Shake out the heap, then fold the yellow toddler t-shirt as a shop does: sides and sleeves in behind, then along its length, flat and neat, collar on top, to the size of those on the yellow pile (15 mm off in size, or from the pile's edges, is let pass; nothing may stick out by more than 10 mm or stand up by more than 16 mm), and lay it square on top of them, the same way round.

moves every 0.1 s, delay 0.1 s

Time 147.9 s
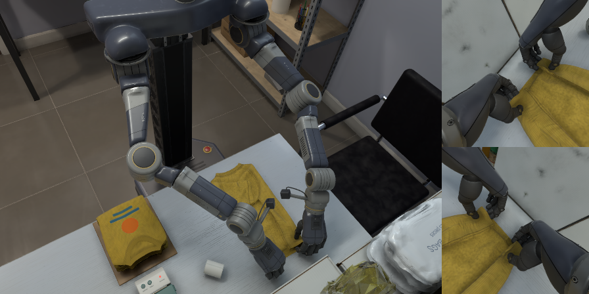C553 R558760342505599511576503435023t515528623i521568625m504566624r488568621l472570609e464692384 L583760357488599502490497599021t516470623i521432625m504434625r487432622l472430609e586700460

Rt501516496i500492498m500497499 Lt500489498i500505499m500503500
R499502501t501518495i500491498m500496499 Lt501486496i500506499m500504499
R499502501t502519493i500490498m500495499r500499500l500499500 L500503502t502483494i500508498m500505499
Rt501512495m500495499r500498500l500498500 Lt501486494i500508498m500505499r500501500l500502500
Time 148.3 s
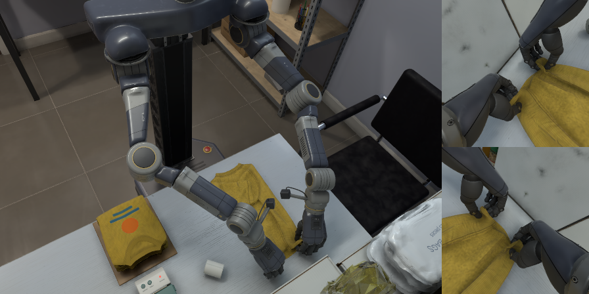C553 R558760342505599511576504435005t516541621i521561623m504563624r488562621l472565609e464692384 L583760357488599502490497599009t516461622i521437624m504435624r487437622l472435609e586700460

Rt501507497r500498500l500497500 L499503502t500493498r500502500
R499502501t500503499i500495498m500497500r500497500l500497500 Lt500497499i500504499m500502500r500503500l500502500
Rt500499501i500497500m500499501l500497500 Lt500500501i500503500m500501501l500502500
R499503502t499497502i500499500m500500501 Lt499503502i500501500m500500501r500502500l500502500
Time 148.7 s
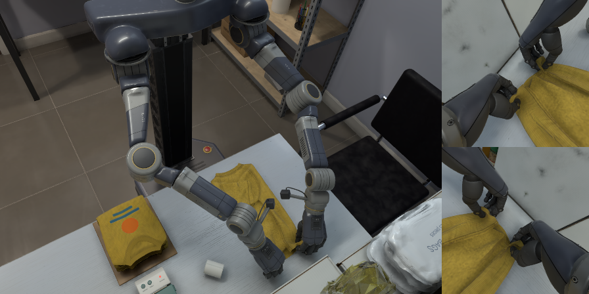C553 R558760342505599511576503435001t516544620i521560624m504560623r488560621l472562609e464692384 L583760357488599502490497600001t517455620i521439624m504439623r487439621l472437609e587700460

Rt499495502r500499500 Lt499505502
Rt499495502i500501500r500498500l500499500 L499504502t499505502i499500500r500502500l500502500
R499504502i500500501 Lt499503501
Rt499498501i500499500m500500501 Lt499501501i500501500m500500501
Rt500504499i500496499m500498500 Lt500495499i500504499m500502500
Rt501512495i499492497m500496499l500499500 Lt501487495i500509497m500504499
Rt502521490i499487495m500494498 L499503502t502480490i499513495m500507498
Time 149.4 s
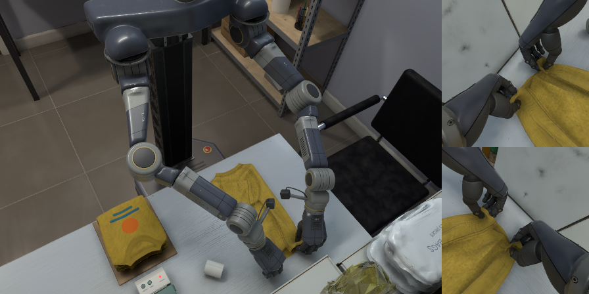C553 R558760342505599511576503435001t516542621i521559624m504558624r488557621l472559609e464692384 L583760357488599501490497600000t516456621i521440624m504440624r487442621l472440609e586700460

Rt503522489i499486495m500494498 Lt502479489i499514495r500501500l500501500
Rt503522489m500494498r500499500 L500503502t503479489i500515495m501507498
Rt503522489i499485494m501493498 Lt503478489r500501500
Rt503523489i500484494r500498500l501499500 Lt503478488i500516494r500501500l500501500
Ri500484494 L499504502t502477488m500508498r500502500l500502500
Rt503524488m500493497l500498500
Ri498483493m500492497r500499500 Lm500508497
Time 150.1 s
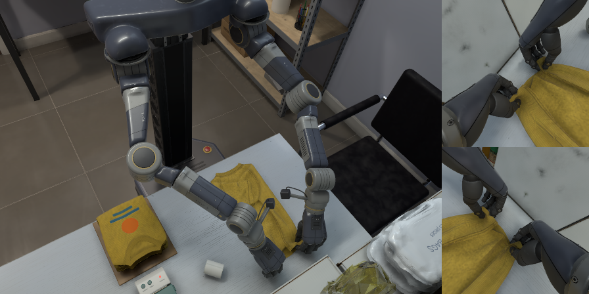C553 R558760342506599511576503435000t517544621i522559625m505557624r488555621l473557609e464692384 L583760357488599501490497600000t517455621i522440625m504442624r487445621l472443609e587700460

Li498517494
Rr500499500
hold
Lt502476487r500501500l500501500
Li499517493m501508497
R498501502500500500500 L500501503500500500500
R496496503500499499500 L500496505500499500500
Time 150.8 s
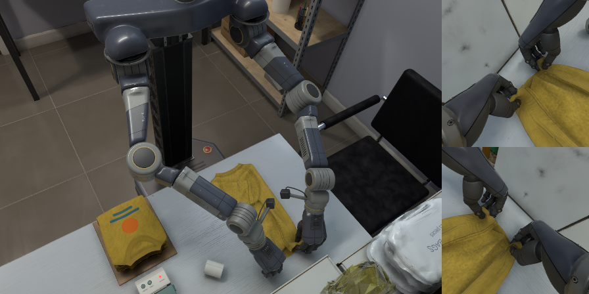C553 R558760342506599511576503435000t516544621i520559625m504557624r488554621l472556609e464692384 L583760357488599501490498600000t517455622i521440625m504442624r487446621l472444609e586700460

R494491504500498499500i500482493l500499500 L500491507499498501500
R494486506499498499500t503524488r500499500 L499486509498497501500
R494483508498498498500t502521490i499484494m500493497 L499483511498497500500t502478489i499516494m500507497
R493482509498499498500t501514494i499488496m500495498 L498482511498498500500t501486494i499511496m500505498
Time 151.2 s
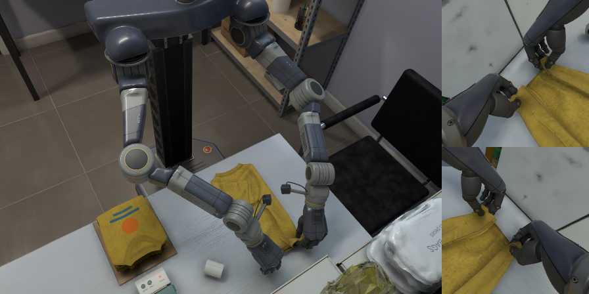C553 R556756344507599510578501437000t517544622i522560625m504557624r488553621l472555609e460691383 L583756360487599499487499599000t517455622i522441625m504443624r487446621l472444609e590701464

R492482510498501498500t500507497i499491497m500496499 L497482512498499500500t500492497i499508497m500503499
R491482512498502498500t500508497e484488496 L496482513497499499500
R490482514498503497500 L495482515496499499500
R490481515498503497500 L493481517496499500500i499508498e511498516
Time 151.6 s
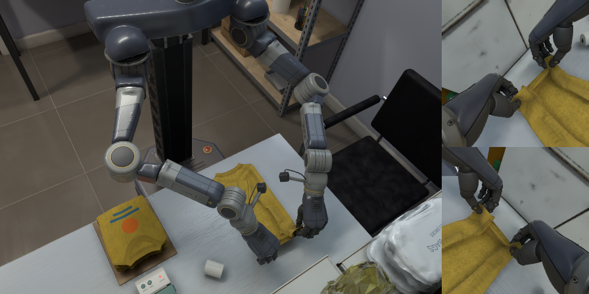C553 R553748348511599507577496436000t516543622i521559625m504556625r488553621l472555609e452687381 L581748365489599494485504599000t517456622i521441625m504443625r487446621l472444609e595701470

R490481518498502497500 L492481519497499500500
R489480519498502497500 L491480520497498499500
R488481520498502497500 L490482521496498499500
R488483522497502497500 L489484522496498500500
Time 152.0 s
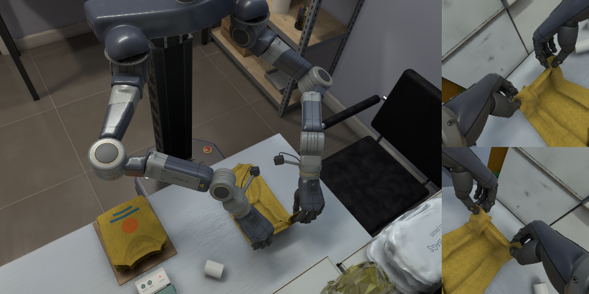C553 R548739356516599503574490433000t516543622i521559625m504556625r488553621l472555609e443684381 L578739373490599488482510598000t517456622i521441625m504443625r487446621l472444609e600700479

R488485524497503497500t501510496i500490497e483499502 L488486524495498500500
R487487526497503496500t500509497i500491498e483502503 L487487526495497499500
R485490527496502496500i500491497e483507505 L485489527495497499500
R484493528496502496500i499491497r500499500l500499500e484510506 L484491528495498499500
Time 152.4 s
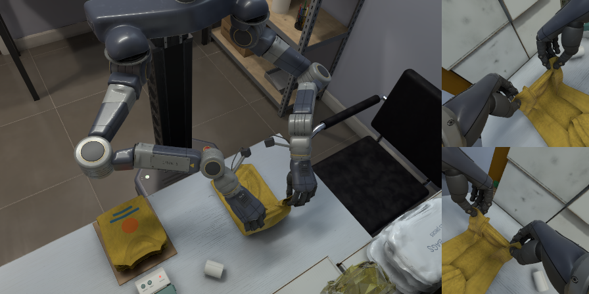C553 R543733366522598497570482431000t516543622i521559626m504556625r488553621l472555609e435684382 L572733383491598480479518596000t517456622i521441625m504443625r487446621l472444609e602704488

R485497528496503496500e486515507 L485497528494498498500t500489496i499509497m501504499
R485502528496503496500e486520509 L486503528494497498500t500491497i500508497m501503499
R485507526495502495500e487523512 L486507527494497499500r500501500
R486512525495502495500e487527514 L486512526493498499500l500501500
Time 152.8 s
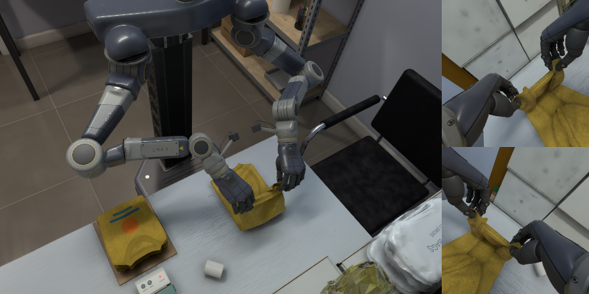C553 R536732378528595489566473430000t516543623i521559626m504556625r488552621l472554609e427690385 L566733395495595470475527593000t517456622i521441625m504443625r487446621l472444609e599712500

R486515525495503496500e488530516 L486515524493498498500m500504498
R487516523495502496500e489528518 L487516523494498498500
R488516521496502496500e488526519 L488516521495498499500
R489516519496502496500e489523520 L489517520495498499500
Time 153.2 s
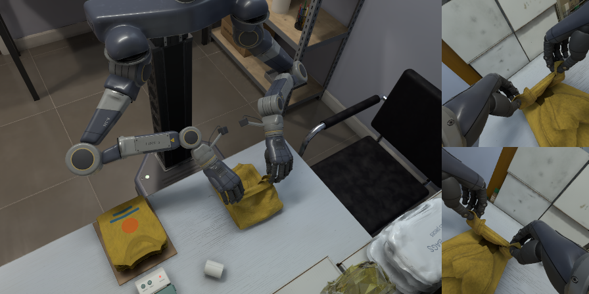C553 R531738387534592482562464430000t516543623i521559626m504556625r488552621l472554609e421703392 L561738404498592462473537589000t517456622i522441625m504443625r487447621l472445609e590724514

R490516518496501497500e490520519 L490517518495498498500
R490516517496501497500e490517518 L490516517496499498500
R491515516497501497500e491514516 L491515516496499499500
R492514515497501498500e493510513 L492514515497499499500
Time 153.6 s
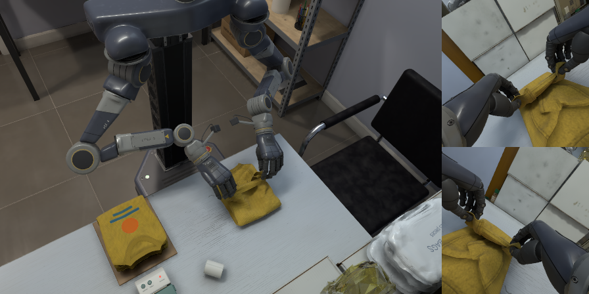C553 R526746395539589475557456431000t516543623i521559626m504556625r488552621l472554609e416712401 L556746412501589454472545585000t517456622i522441625m504443625r487447621l472445609e580729527

R493512514498501498500 L492512514498500499500e497495516
R493511513 L492511513498500500500e505491511
R493510511499500499500 L494510512e507492508
R494509510498500499500 L495509510499500500500e505494507
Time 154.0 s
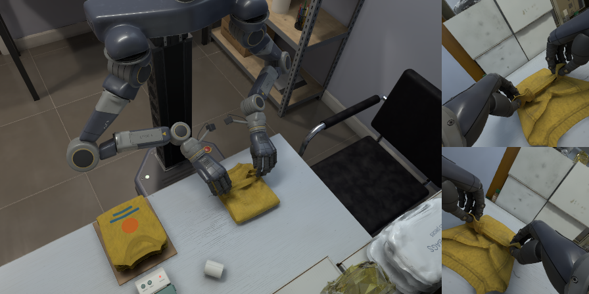C553 R523751401541587473555452431000t516543623i521559626m504556625r488552621l472554609e413716406 L552751417502587450471548583000t517456622i522441625m504443625r487447621l472445609e578727535

R496506507 L496506508e502496505
R498502504 Le501498502
hold
hold
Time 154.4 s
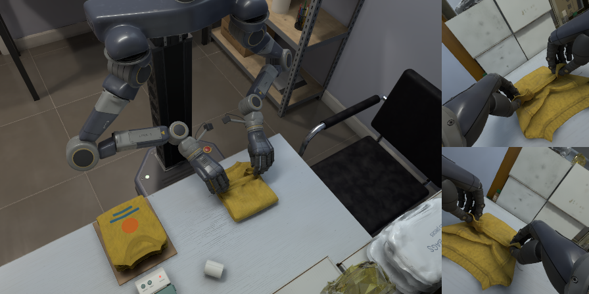C553 R522754403542586471555451432000t516543623i521559626m504556625r488552621l472554609e412717408 L551753420502586450471549582000t517456622i522441625m504443625r487447621l472445609e579726538

hold
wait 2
R498499502499500499500 L499500502498500499500e501498501
R497499503498500498500 L498499504497499499500e502497502
R496500504497500498500 L497500506497499499500e501497504
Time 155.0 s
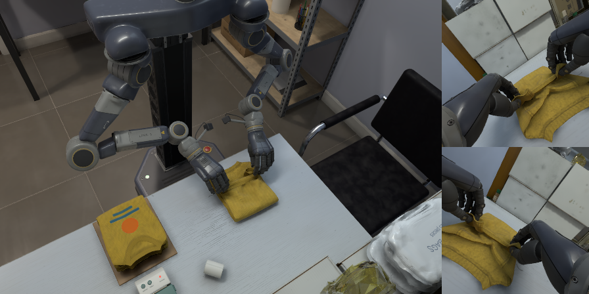C553 R522753404542586471554450432000t516543623i521559626m504556625r488552621l472554609e412717408 L551753420503586449472550582000t517456622i522441625m504443625r487447621l472445609e580725538

R495500506497500497500 L496501507496499498500e503496503
R494501507496500497500 L495503508497499498500e522487490
R494502507497500497500e499499500 L495502508496499499500e541476472
R496504507498501498500e516487476 L496501505496500499500e546470457
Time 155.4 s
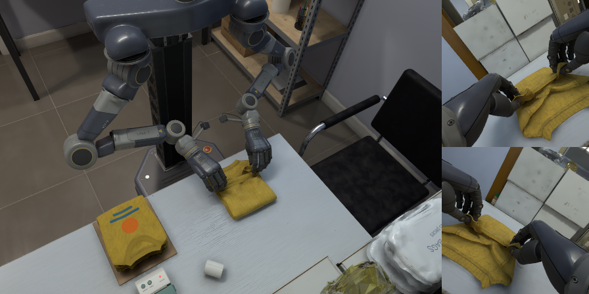C553 R520753406546582467552445435000t516543622i521559626m504556625r488552621l472554609e410717409 L550754423505583445471554579000t517456622i522441625m504443625r487447621l472445609e584722537

R498501504498501499500e535476456 L498499502497500499500e538471451
Re528481468 L499498500e521483467
R500498501 L499498500e506495489
R499498502 Le500500499
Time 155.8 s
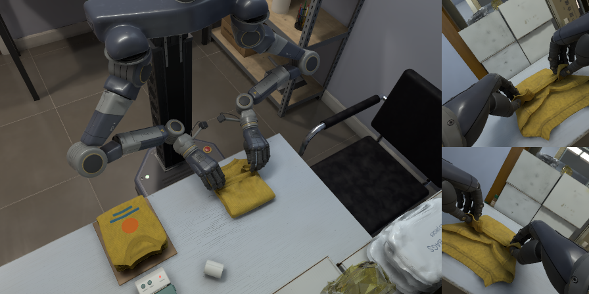C553 R519754407547581464551442436000t516544622i521559626m504556625r488552621l472554609e420710397 L549754423506581441472558576000t517455622i522441625m504443625r487447621l472445609e600711520

L499499502499500500500
hold
hold
hold
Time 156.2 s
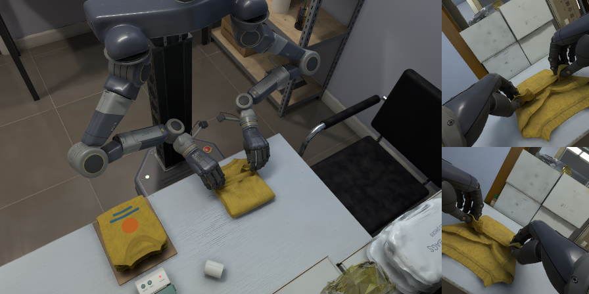C553 R519754407547581464550442436000t516544622i521559626m504556625r488552621l472554609e420710397 L548754424506580441472559576000t517456622i522441625m504443625r487447621l472445609e600711520

R500500501499500499500
Rt500508497 Lt500493497
Rt500502499i500495498m500498499r500503500l500503500 L499499501t499499499i499505498m500502499r500497500l500497500
Rt499495501i500498499m500501500r500505500l500505500 Lt498506501i499502499m499500500r500495500l500495500
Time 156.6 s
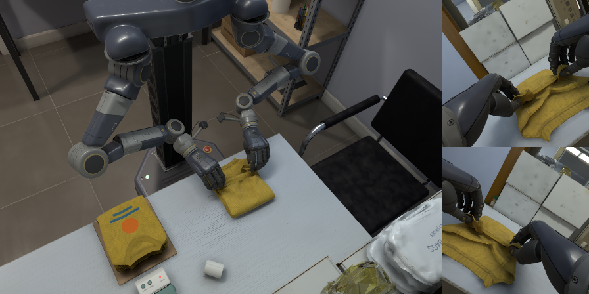C553 R519754407548580464550441436000t516543622i521559626m504556625r488552621l472554609e420710397 L549754424506580441472559576000t517456622i522441625m504443625r487447621l472445609e600711520

Rt499492502i500499500m500502500r500506500l500506500 Lt498508502i499501500m500499500r500495500
Rt499493502 Lt498508502
Lt499505501
Rt500499500 Lt500501500
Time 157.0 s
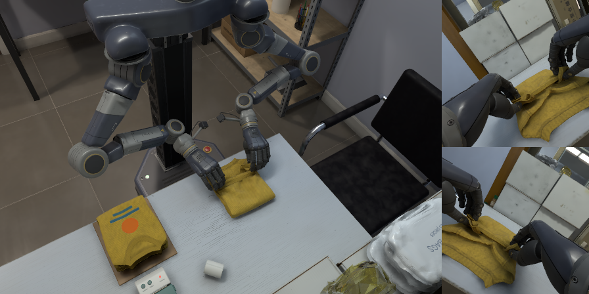C553 R519754407548580464550441436006t515536624i521558626m504558625r488558621l472560609e420710397 L548754424506580441472559576006t515463624i521442625m504442625r487442621l472440609e600711520

Ll501499500
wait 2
Rt500501500i500498500l500499500
Rt500504499i500497499r500494500l500494500 Lt500496499i500502499r500505500l500506500
Rt501510497i500495498m500498499 Lt501488496i500506498m500503499
Rt501514495i499493497m500496499r500495500l501495500 Lt502482493i500509497m500504498l500504500
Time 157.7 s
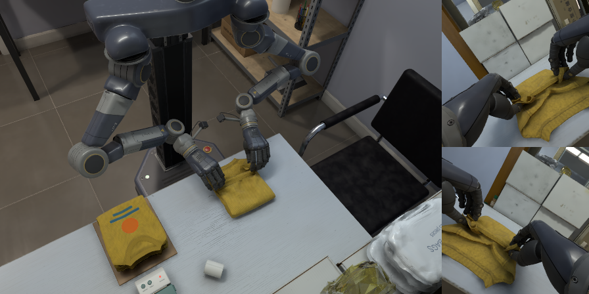C553 R519754407548580464550441436004t515538624i521555625m504558625r487556622l472557609e420710397 L548754424506580441472559576005t515462624i521443625m504442625r487444621l473442609e600711520

Lt502484494i500508497m500504498r500502500
Rt502520492i499489496m501495498 Lt503477489i499513494m500506497
Rt504528486i499484493m501493497r500499500 Lt503475487i499515493m500507497
Rt504528486i499483493 Lt503475486i499516493r500501500l500501500
Rt504528485m500493497r500499500 Lt503475487
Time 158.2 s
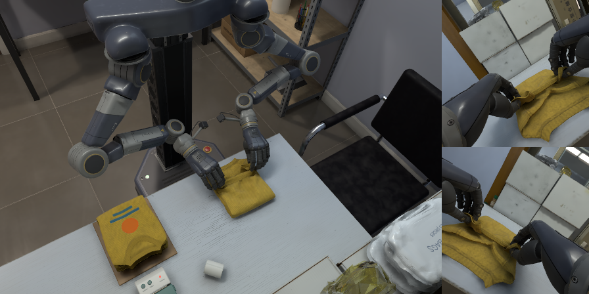C553 R519754407548580464550441436000t515542623i520556625m504555624r488552622l473554609e420710397 L548754424506580441472559576000t516457622i521443625m504445624r487447621l473445609e600711520

Ri502482492r500499500l500499500 Li498517493m501506498
Ri502481492r500499500 Lt503475487l500501500
Rr500499500l500499500 Li499518493r500501500
Rt504527486
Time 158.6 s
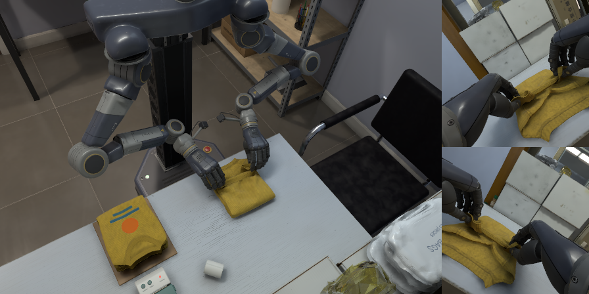C553 R519754407548580464550441436000t515543622i521556625m504554624r487551622l473553609e420710397 L548754424506580441472559576000t515456622i520443625m504446624r487448621l473446609e600711520

Lm500507497l500501500
Rm501493497 Lt503474487r500501500
Ri503480492 Li497518492
R499498500501500501500r500499500 L500498500501500500500i497519492m501507497l500501500
R499495499503499502500t505528486 L500496499503500501500t503474486r500501500
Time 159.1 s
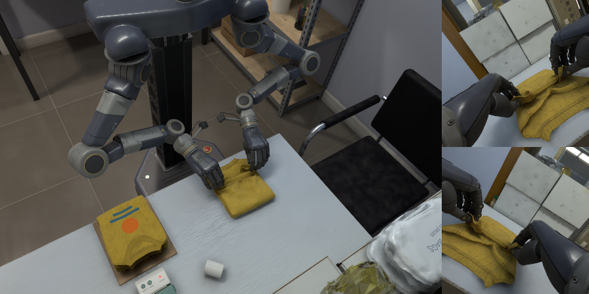C553 R519754407548580464550441436000t514543622i518557625m504555624r487551622l473553609e420710397 L548754424506580441472559576000t516455622i522443625m503446624r487449621l472447609e600711520

R500492498504499503500l500499500 L501493498505500502500i498520492
R501490497504499504500i500480491 L501491498506501502500l500501500
R502488496505499505500i500479491m501492496r500499500 L502488497507501502500m501508497r500501500
R502485495506499506500t504528485 L503486495507501502500e510486488
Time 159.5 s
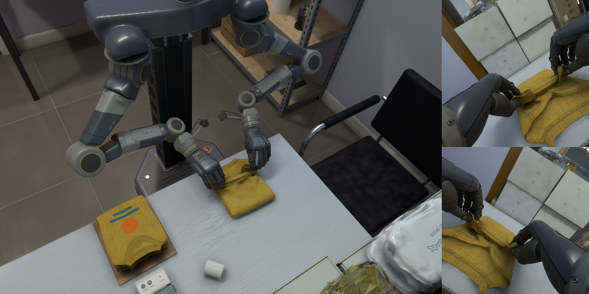C553 R519751406544584469553447434000t515543623i520557626m504555625r487550622l472552609e419707396 L549751423504584446471553580000t516454622i526445626m504446624r487450621l472448609e601709519

R503482493506498506500 L504483493508502502500
R505480491506497506500 L505480491508503502500t503474486m501508496
R506479489506497506500e504473486 L506479490508503502500
R506479490506497505500e505470486 L506479490508503502500
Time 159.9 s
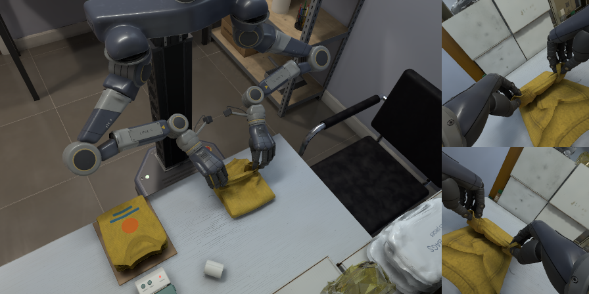C553 R521744403537590478560459431000t515543623i520557626m505554625r487549622l473552609e419700392 L551744420500590456472542586000t517454622i526445626m504446625r487451621l472449609e606701513

R506480491505497505500 L505480491507503502500
R505482492505498505500 L504482492507502501500
R504485494504498504500 L504485494506502501500
R503488495503498503500 L503488495505502501500
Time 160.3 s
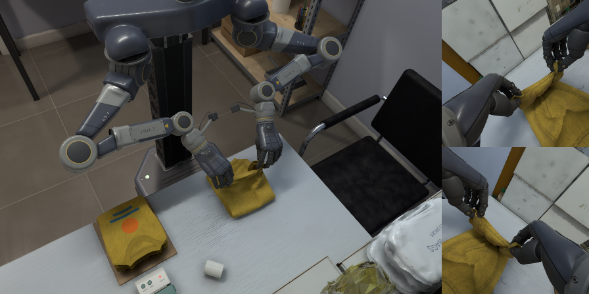C553 R523736399530595487566470431000t515543623i520557626m505554625r487549622l473552609e422687386 L553736416496594467475531592000t517454622i527445626m505446625r487451621l472449609e611687505

R501492497502499502500 L501492497503501501500
R500497500501500501500
hold
hold
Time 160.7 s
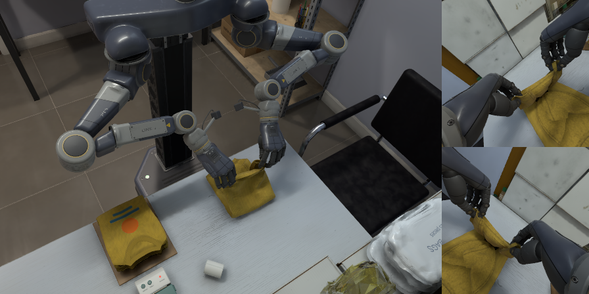C553 R524732398527596491568474431000t515543623i520557626m505554625r487549622l473552609e422682385 L554732414494596472476526594000t517454622i527445626m505446625r487451621l472449609e612681503

L500500501
hold
R499499500 L500499500
R501496497501500501500 L502496498501500500500
R503491494502499502500 L503491496502501500500
R505488492502499502500 L504488493503501501500
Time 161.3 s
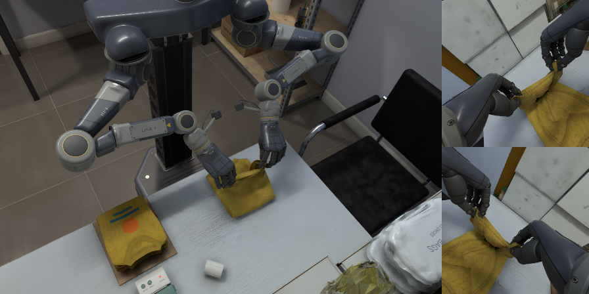C553 R525732397526596491568475431000t515543623i520557626m505554625r487549622l473552609e423681384 L555732414494596473476525594000t517454622i527445626m505446625r487451621l472449609e612680503

R505486491502499502500e505478497 L506486491504501501500
R506485490502498503500 L507485490504501501500
R507484489503498503500e502486498 L507484489504501501500e499473493
R507485490503499503500e503481498 L506485489504502500500e499474493
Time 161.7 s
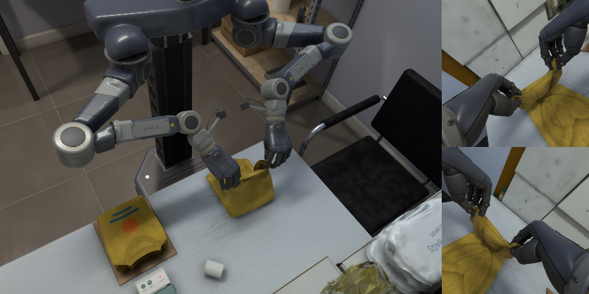C553 R527726393523597495570480432000t515543623i520557626m505554625r487549622l473552609e424672383 L557726410492597478478520595000t517454622i527445626m505446625r487451621l472449609e612670500

R505486490502499502500e505478499 L505486490503502500500e498479495
R505488492501498502500 L505488492502501501500e497485495
R504492494501499501500 L504491494502501501500
R502495497
